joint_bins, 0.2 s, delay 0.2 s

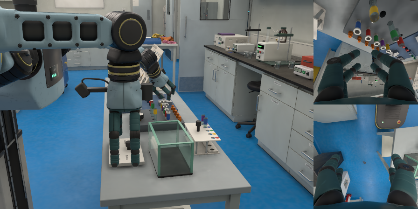R joints 23 109 -15 124 -71 87 117, 349 -383 279, 0 0 -100, 0 100 0, 112, tips 19 -66 131, 19 66 131, -19 66 131, -19 -66 131. L joints 87 68 -102 117 45 -82 11, 507 362 158, 43 41 -81, -70 71 -1, 24, tips 19 20 131, 19 -20 131, -19 -20 131, -19 20 131. Torso joints 731. Base. Camera 375 -918 540, 6 95 -32, 100 -7 0

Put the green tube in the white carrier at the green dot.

127 128 129 128 128 128 128 255 128 128 128 128 128 128 128 128 128 128 128 128 124 138 126 132 123 133 127 56 128 128 128 128 128 128 128 128 128 128 128 128 128 128 128 128
